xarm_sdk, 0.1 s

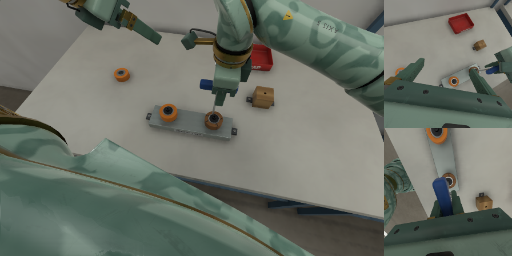R 395 94 1013, 0 0 -100, 95 30 0, 18. L 399 314 1129, 60 -23 -77, -31 -95 4, 110. Base. Camera 125 31 1349, 41 22 -88, 47 -88 0
right.set_servo_cartesian([394.8, 93.9, 1013.5, 180.0, -0.2, 107.7])
right.set_gripper_position(136)
left.set_servo_cartesian([399.3, 314.0, 1129.0, 176.9, -39.9, -15.9])
left.set_gripper_position(850)
base.move(0.0, 0.0, 0.0)

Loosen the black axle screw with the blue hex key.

right.set_servo_cartesian([395.0, 93.1, 1012.2, 179.9, -0.2, 107.7])
right.set_gripper_position(0)
left.set_servo_cartesian([399.0, 313.9, 1129.2, 176.9, -39.9, -15.9])
